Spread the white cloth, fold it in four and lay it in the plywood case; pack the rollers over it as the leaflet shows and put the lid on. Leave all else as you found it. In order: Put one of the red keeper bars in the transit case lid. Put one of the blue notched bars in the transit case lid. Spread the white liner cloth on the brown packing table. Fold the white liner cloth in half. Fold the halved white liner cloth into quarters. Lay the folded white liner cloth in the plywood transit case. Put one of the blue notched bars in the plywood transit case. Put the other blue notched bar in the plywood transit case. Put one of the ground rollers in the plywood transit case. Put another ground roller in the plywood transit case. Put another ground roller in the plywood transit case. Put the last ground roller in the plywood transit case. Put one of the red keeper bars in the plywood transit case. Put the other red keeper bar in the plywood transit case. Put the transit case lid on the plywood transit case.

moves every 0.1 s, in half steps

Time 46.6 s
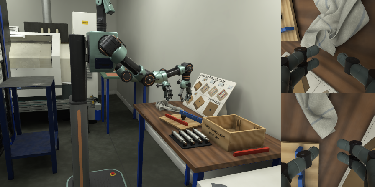C514 R583605631502600501578497562028t500477645i512522646m488522646e509561598 L559613669520573434479568570028t500523645i512478647m488478647e471574687

R487536518 L488500519
R488528513 L489498515
L494498507
R497498499502500499500
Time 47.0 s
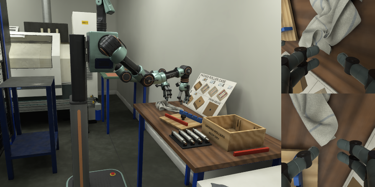C514 R581610633502600501578497562028t500477645i512522646m488522646e508562599 L558614672520573434479569570028t500523645i512478647m488478647e469575689

L499498498
hold
R499498498 L499500496t500496500i500504500m500504500
L505512490503504501500t500496499i500503499m500503499
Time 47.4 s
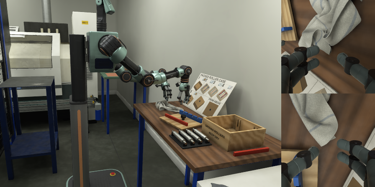C514 R581610633502600502578497562028t500477645i512522646m488522646e508562599 L558614672520573435479568570026t500522645i512479647m488479647e469575689

L512526481504510500500t500486496i500511497m500511497
L517532477504514500500t500498499i500502499m500502499
L516528475504514500500t500491497i500508498m500508498
L511520477504510500500t500505503i500497502m500497502
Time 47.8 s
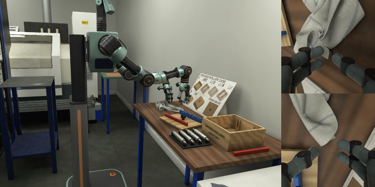C514 R582610633502600502578497562028t500477645i512522646m488522646e508562599 L562620668513575435484566573011t500514643i512486645m488486645e476569687

L504510477
L502504476
L500500478500500500500t500502500
L501500480
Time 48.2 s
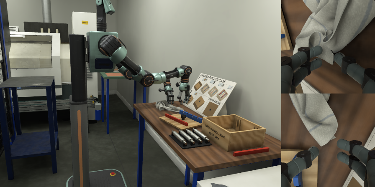C514 R581610633502600502578497562028t500477645i512522646m488522646e508562599 L563622664512575435486566574018t500518646i512483647m488483647e478568684

L501500480
L501498487
hold
hold
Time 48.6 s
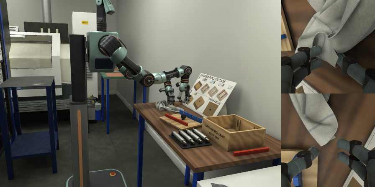C514 R581610633502600502578497562028t500477645i512522646m488522646e508562599 L563622661512575435486566574018t500519645i512483647m488483647e478568683

L496498500
Lt500497500i500504500m500504500
L497498499t500496500i500505500m500505500
Lt500496500i500505500m500505500
Lt500496500i500506500m500506500
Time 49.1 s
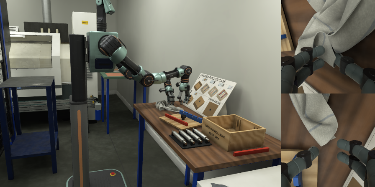C514 R581610633502600502578497562028t500477645i512522646m488522646e508562599 L563623661512575435486566574011t500515645i512487647m488487647e478568683

Lt500496500i500505500m500505500
Lt500496501i500506500m500506500
Lt500496501i500506500m500506500
Lt500495500i500506500m500506500
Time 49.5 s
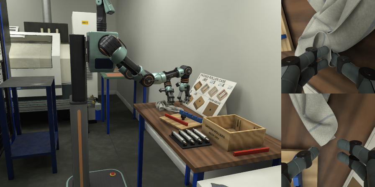C514 R581610633502600502578497562028t500477645i512522646m488522646e508562599 L563623661512575435486566574000t500510646i512494647m488494647e478568683

Lt500494500i500506500m500506500
Lt500493499i500506499m500506499
Lt500495498i500505498m500505498
Lt500490495i500509496m500509496
hold
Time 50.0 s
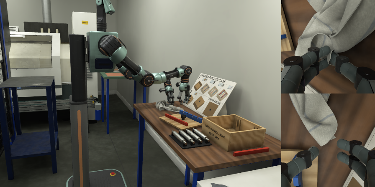C514 R581610633502600502578497562028t500477645i512522646m488522646e508562599 L563623661512575435486566574000t500509647i512496648m488496648e478568683

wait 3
Lt500489495i500509496m500509496
L496496501t500485494i500512495m500512495
L496486506t500484492i500513494m500513494
L495476510t500484492i500513494
L494462519
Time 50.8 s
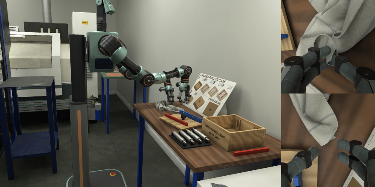C514 R581610633502600502578497562028t500477645i512522646m488522646e508562599 L563620662512575435486566574000t500508646i512496648m488497647e478568683

L491458522
L493470515
hold
L497496499
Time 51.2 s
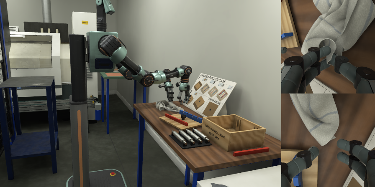C514 R581610633502600502578497562028t500477645i512522646m488522646e508562599 L562615665512575436486566574000t500508646i512496648m488497647e477569685

hold
hold
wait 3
L499488513505482513500
L498478529510464526500
